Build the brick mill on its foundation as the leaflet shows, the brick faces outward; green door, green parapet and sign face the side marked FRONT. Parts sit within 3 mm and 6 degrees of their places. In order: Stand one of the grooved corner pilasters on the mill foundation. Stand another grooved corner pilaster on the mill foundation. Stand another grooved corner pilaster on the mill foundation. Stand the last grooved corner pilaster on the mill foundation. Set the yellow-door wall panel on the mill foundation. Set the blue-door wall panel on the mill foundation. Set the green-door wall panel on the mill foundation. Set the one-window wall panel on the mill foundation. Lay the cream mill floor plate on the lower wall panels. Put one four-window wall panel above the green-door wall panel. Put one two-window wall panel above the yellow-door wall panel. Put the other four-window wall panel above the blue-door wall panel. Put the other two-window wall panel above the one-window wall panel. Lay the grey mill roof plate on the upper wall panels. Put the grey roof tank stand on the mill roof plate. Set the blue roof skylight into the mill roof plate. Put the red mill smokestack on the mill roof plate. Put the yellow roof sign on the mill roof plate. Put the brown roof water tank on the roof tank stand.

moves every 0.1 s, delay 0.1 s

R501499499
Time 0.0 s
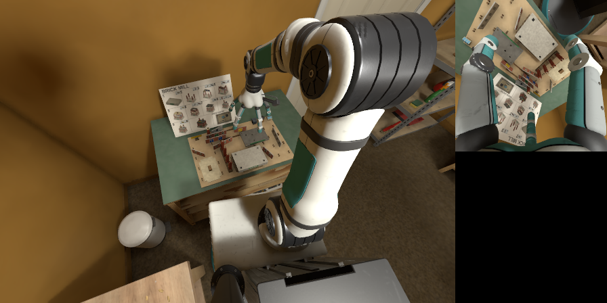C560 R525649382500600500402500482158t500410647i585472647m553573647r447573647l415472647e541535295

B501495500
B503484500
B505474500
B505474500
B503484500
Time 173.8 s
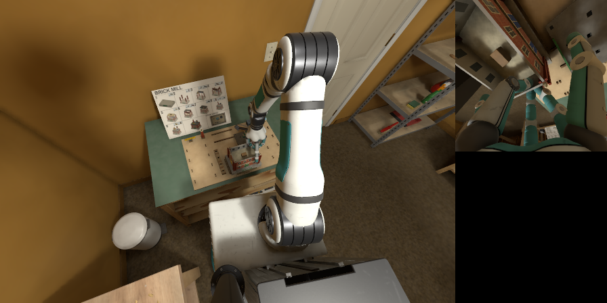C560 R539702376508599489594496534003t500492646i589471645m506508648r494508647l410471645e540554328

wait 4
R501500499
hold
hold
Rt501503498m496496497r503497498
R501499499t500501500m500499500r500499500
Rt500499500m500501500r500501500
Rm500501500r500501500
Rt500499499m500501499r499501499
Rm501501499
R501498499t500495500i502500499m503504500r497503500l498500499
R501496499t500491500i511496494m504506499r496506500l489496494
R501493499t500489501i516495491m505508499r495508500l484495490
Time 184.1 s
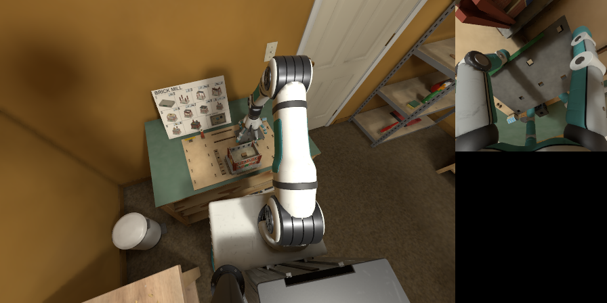C560 R535712408500600500463499593116t500433647i597469642m537554647r461552646l411471645e540571342

R498455488
R497460482i497501502m496487500r508486500
R495467476
R492477469500501500500
R491486462i498501501
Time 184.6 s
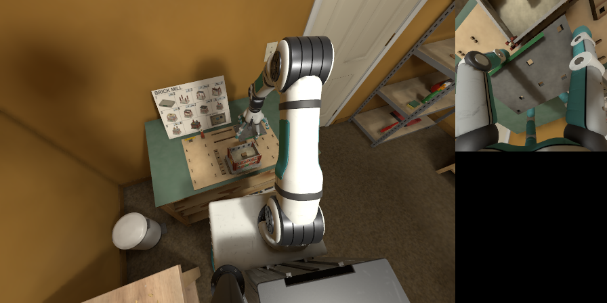C560 R532693398500600501464499593116t500432647i597468642m538553647r461552647l411471645e540555329

R490493456
R490497455
R489500456499500500500i496501502
R491502459
R493505466
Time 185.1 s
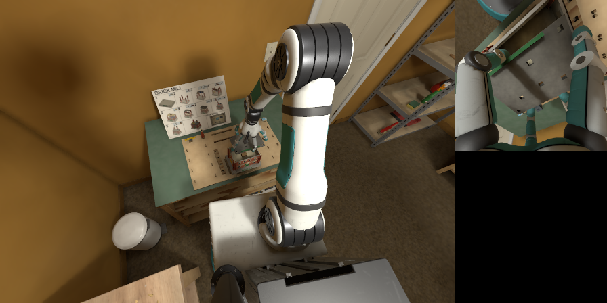C560 R527692375500600501464499593116t500432647i597468641m538553647r461552647l411471645e537546318

R495506476i495502503m496487500r507486500
R497506486
R500505494
R501503498
hold
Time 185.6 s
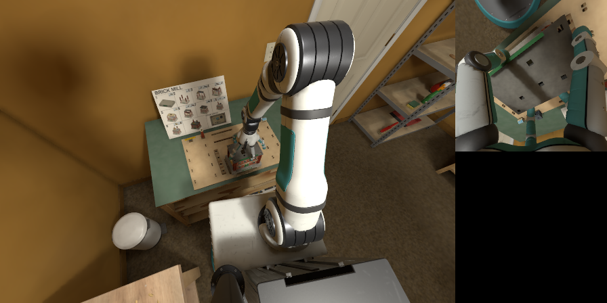C560 R526695368500600500464500593116t500433647i597469641m538553647r461553647l411471645e536545317

Rm496486499r506485499
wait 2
R501500500
R501501500500500501500
R501502500
R502503499500499501500
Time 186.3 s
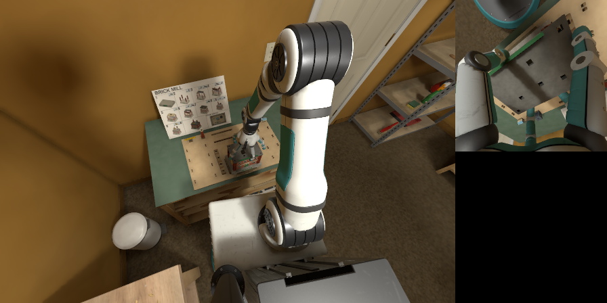C560 R526696368499600500464500593116t500432647i597468641m538553647r461552647l411471645e536546318

R501504499
R501504499
R501503500t499518499m497486499
R501503499
R501503499
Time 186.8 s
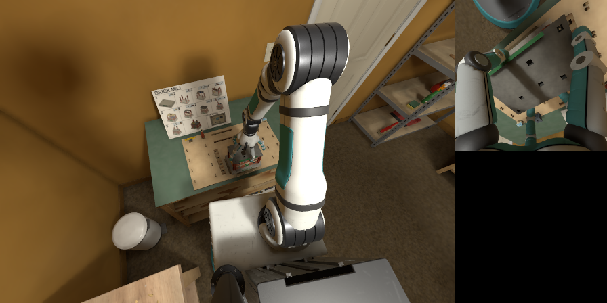C560 R526699368499600500464500593116t500432647i597468641m538553646r461552647l411471645e536547319

hold
R501500499
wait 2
Rt499509500i498501501m499493500r503493500
R501499499t500501500i500501500m500500501r500500501
Rt500499500i499500500m500501500r500501500
Ri499500500
Rt500499500m501500500r499500500
Ri499500501r499500500
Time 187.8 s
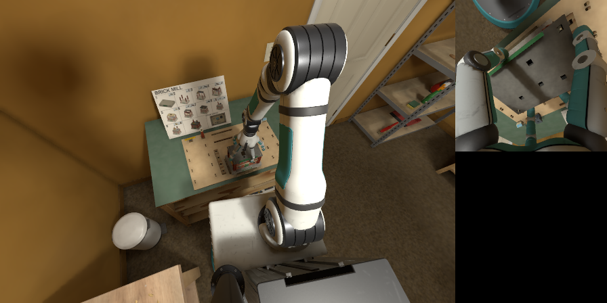C560 R526699368499600500464500593121t500429647i597468641m539555647r460554647l411471645e536547320

Rt500495501m504504500r497504500l498499499
Rt500493500i505499497m506507500r494508500l488496494
R501497499t500494500i512497492r496507500l484495491
R501494499i512496491l485495490
R501489499i509497492m501501500l489496492
R501486499t500501500l491497493
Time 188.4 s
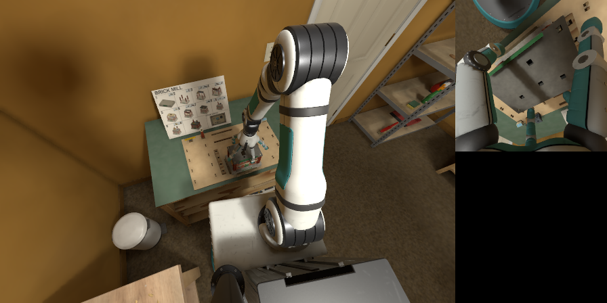C560 R526698368499600500464500593137t500422647i608465633m544562647r455561647l395466636e536546318

R501487500t500502500l494498495
R501491499l497499497
R501494500
hold
Ri504499497l497499497
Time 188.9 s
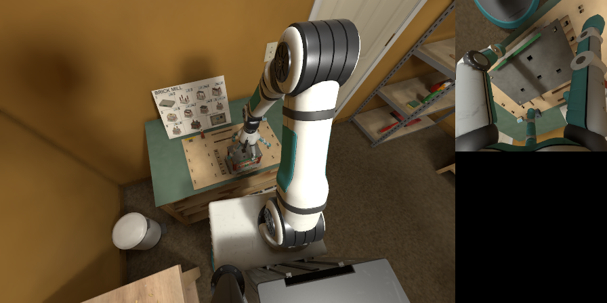C560 R526693369499600500464499593136t500424647i607465634m544562647r455561647l389464631e537544315

hold
Rt500501500i505498495m499499500r501499500l498499498
R501497499t500505500m497496500r503496500
R501495499t500508500i502499498m495493500r505494500
R501492502t500510500m494492500r506492500
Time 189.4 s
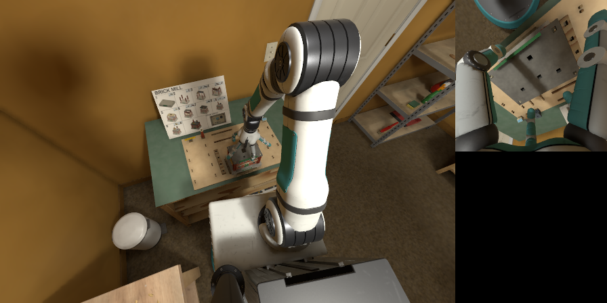C560 R526692368499600500464500593130t500427647i612463630m543559647r457559647l389464631e537544314

R502490505t500508500m494491500r506491500
R503490512t500506500m494491500r506491500
R504493518t500505500m493491500r507491500
R505498525t500505500m493491500r507491500
R506501529t500507500m493490500r507490500
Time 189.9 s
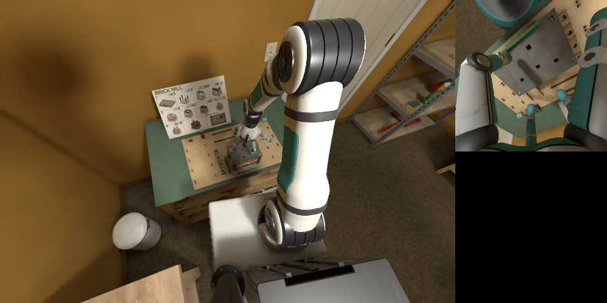C560 R527688375499600500464500593101t500439647i613463629m533546647r467546647l389464631e538545316

R506502530500501500500t500507500m493490500r507490500
R506501530t500508500m493490500r507490500
R506501530t500509500m493490500r507490500
R506501530t500510500m493491500r507491500
R506502530t500511500m497496500r503495500
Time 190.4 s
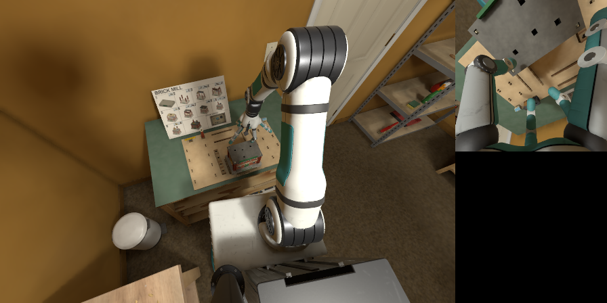C560 R529690391499600499464500593069t500451647i613463629m523532647r477532647l389464631e539552325

R506503530t500511500m497496500r503496500
R506504529t500511500
R506506528501500499500t500506500
R506510527t500502499m499498499r501498499
R505514526t500502500m500499500r500499500l498500498
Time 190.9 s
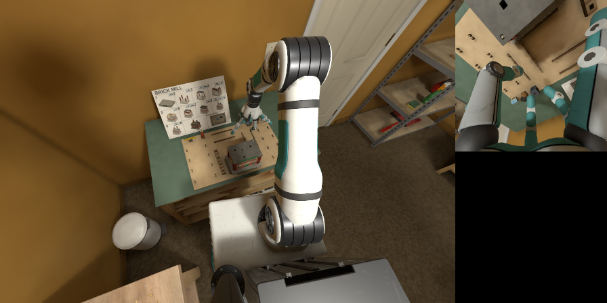C560 R531692408500600500464500593051t500466647i613463629m519527647r481526647l389464631e539561335

R505517525t500502500
R505518525
R505518524l497499497
R505517524
R505517524
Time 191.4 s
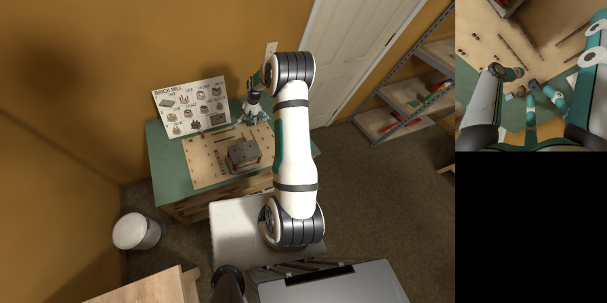C560 R533702421500600500464500593049t500468647i613463629m519526647r481526647l389464631e540575345

R505518524
R504518522501501500500l498499498
R504518520
R503515516
R503513511l500500499
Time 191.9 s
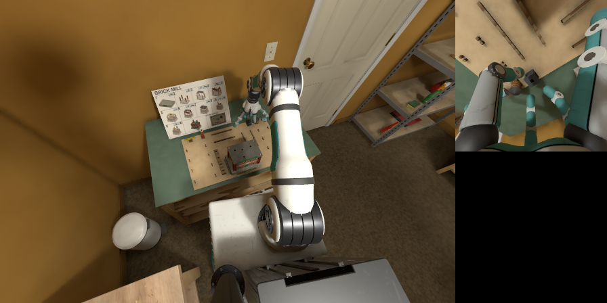C560 R535712434500600500465500594049t500468647i613463629m519526647r481526647l387463629e540590352

R502508505
R501505501
R500501500
R500500500500500500500l498499498
Rl498499498
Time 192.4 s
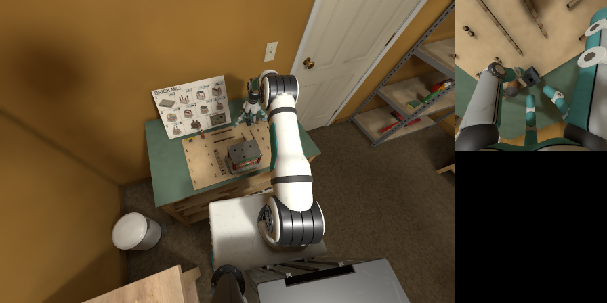C560 R535716436500600500465500594049t500468647i613463629m519526647r481526647l391465633e541594353

hold
Rl496499496
R501502498
R501505499
R501510499l498499498
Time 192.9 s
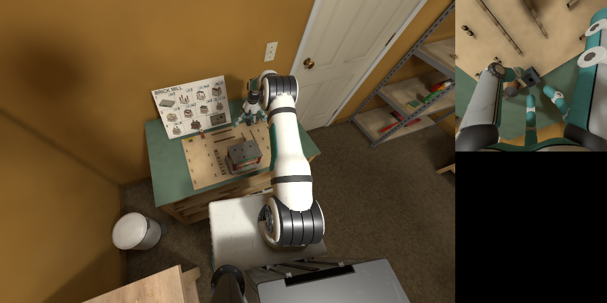C560 R535717436500600500465500594049t500468647i613463629m519526647r481526647l391465633e541595353

R500512499
R500510499
R501506499l496499496
R501503499
hold
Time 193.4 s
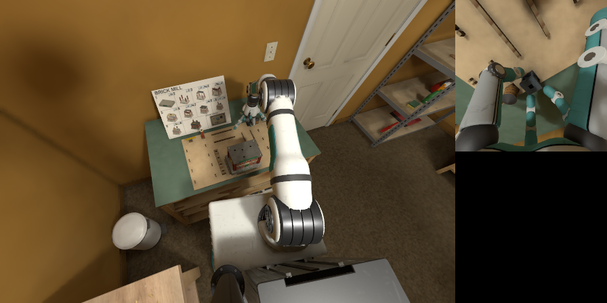C560 R535722436500600500465500594049t500468647i613463629m519526647r481526647l391465633e540598354

hold
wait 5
Rt500504500m497497500r503497500
Rt500506500m497496500r504496500
Rm497496500r504496500
Rt500506500m497495500r503495500
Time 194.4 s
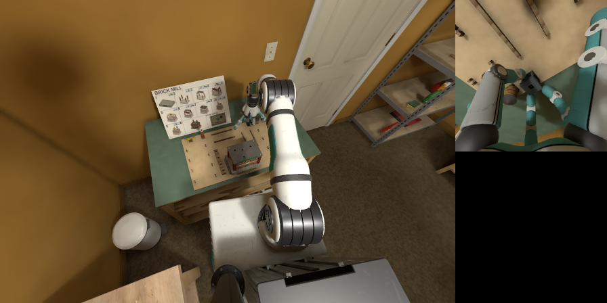C560 R535722436500600500465500594039t500473647i613463629m516523647r484522647l391465633e540598354

Rt500505500m497495500r503495500
Rt500506500m496495500r503495500
Rt500501499m499499499r501498499
Rt500505497i499501501m497496497r503496497l497499497
Rt500509495i496502504m495493495r505493495l501500500
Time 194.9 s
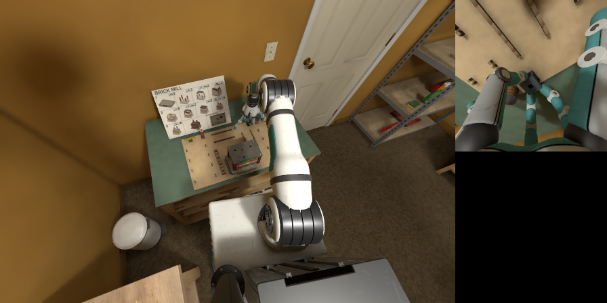C560 R535722436500600500465500594032t500476647i612463629m514519647r486519647l391465633e540598354

Rt500512494i494502505m494492495r506491495l504501503
Ri494502505m495492496r505492496l505502504
Ri494502505l503501503
Ri494502505m496492497l501501501
Ri494502505l501500500
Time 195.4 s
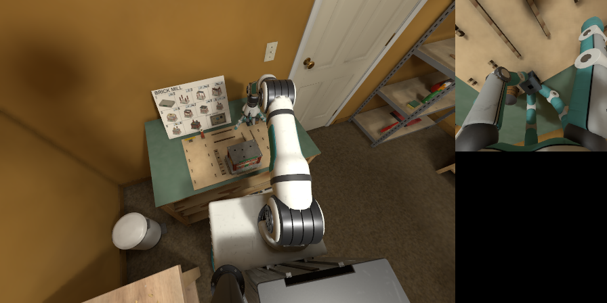C560 R535722436500600500465500594030t500477646i604466637m513519646r487519646l399467639e540598354

Ri494502504r504492496
R501496499i497501502l502500501
R501492499m497492496l505502503
R500486496i497501502l506502503
R500480492
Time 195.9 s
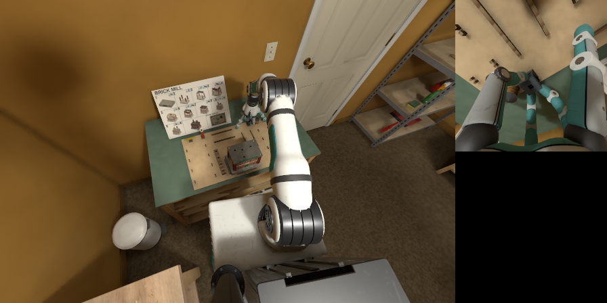C560 R535719436500600500465500594030t500477646i599468641m513518646r487519646l404469642e540596353

R499475484l504501502
R499471475r503491496l505502502
R498470466
R497471460
R497473456
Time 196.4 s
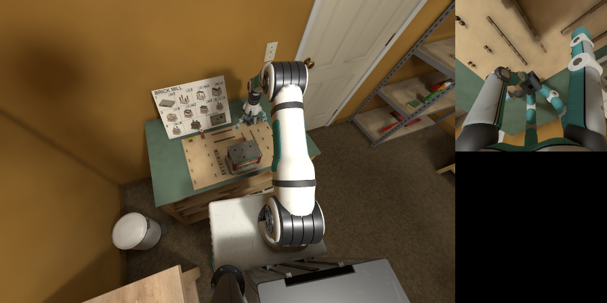C560 R534705422500600501465499594029t500477646i596469642m513518646r487518646l411471645e540575345

R497473455
R498473455
R497473456
R497475455
R497478454
